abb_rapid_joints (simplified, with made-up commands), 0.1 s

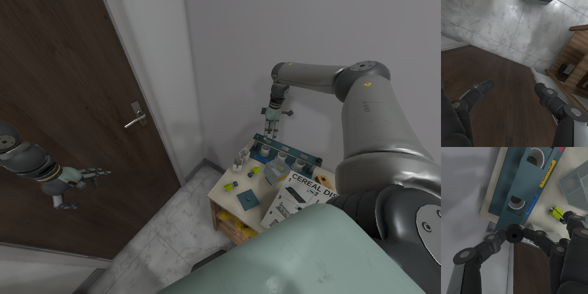R joints 105 52 -128 61 -72 20 -50, 581 -535 212, -1 0 -100, -86 50 0, 21, tips 0 -20 144, 23 78 145, 0 18 146, -23 79 145. L joints 107 48 -118 94 -74 10 91, 554 332 224, 0 0 -100, -74 68 0, 60, tips 0 40 145, 23 -103 129, 0 -38 147, -23 -102 129. Torso joints 784. Base. Head -25 48. Camera 128 -34 759, 60 -28 -75, -42 -91 0
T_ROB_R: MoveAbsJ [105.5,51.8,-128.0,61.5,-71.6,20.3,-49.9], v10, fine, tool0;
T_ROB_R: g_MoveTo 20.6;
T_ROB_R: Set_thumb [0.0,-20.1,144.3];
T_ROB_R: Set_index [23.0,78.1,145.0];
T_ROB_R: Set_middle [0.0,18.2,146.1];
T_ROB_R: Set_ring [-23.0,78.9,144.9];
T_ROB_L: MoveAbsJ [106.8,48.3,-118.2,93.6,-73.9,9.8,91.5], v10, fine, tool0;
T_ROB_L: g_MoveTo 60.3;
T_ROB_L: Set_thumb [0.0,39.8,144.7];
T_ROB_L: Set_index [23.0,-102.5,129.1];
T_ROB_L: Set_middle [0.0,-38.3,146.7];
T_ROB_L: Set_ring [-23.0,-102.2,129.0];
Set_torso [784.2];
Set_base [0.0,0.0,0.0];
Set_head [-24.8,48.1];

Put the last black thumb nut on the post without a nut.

T_ROB_R: MoveAbsJ [105.3,48.8,-131.0,59.3,-69.3,23.1,-66.1], v150, fine, tool0;
T_ROB_R: g_MoveTo 5.8;
T_ROB_R: Set_thumb [0.0,-6.2,139.4];
T_ROB_R: Set_index [23.0,77.8,145.2];
T_ROB_R: Set_middle [0.0,-3.0,136.9];
T_ROB_R: Set_ring [-23.0,78.5,145.1];
T_ROB_L: g_MoveTo 61.4;
T_ROB_L: Set_thumb [0.0,40.1,144.7];
T_ROB_L: Set_index [23.0,-101.7,129.9];
T_ROB_L: Set_middle [0.0,-38.6,146.7];
Set_base [0.1,0.1,0.0];
Set_head [-24.7,48.1];
